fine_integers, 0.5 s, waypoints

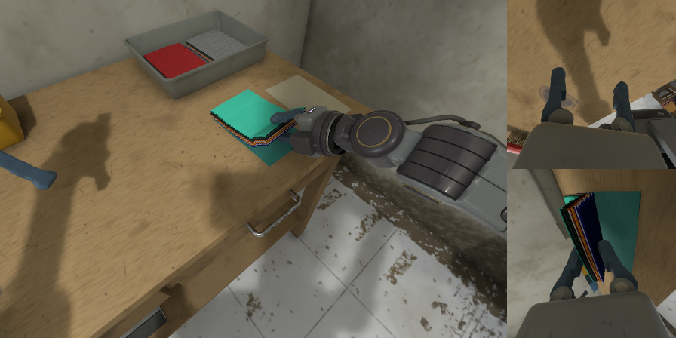R 539 -72 827, 65 60 -47, -36 -30 -88, 20. L 413 291 890, 14 -4 -99, -30 -96 0, 72. Base. Head -3 54. Camera 233 -4 1126, 58 -3 -81, -5 -100 0
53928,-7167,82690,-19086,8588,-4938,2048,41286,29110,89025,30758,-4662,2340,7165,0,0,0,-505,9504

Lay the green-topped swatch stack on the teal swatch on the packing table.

53545,-7446,81544,-19151,8717,-4850,18,41273,29072,89009,30762,-4663,2342,7165,-1,-2,-1,-501,9505
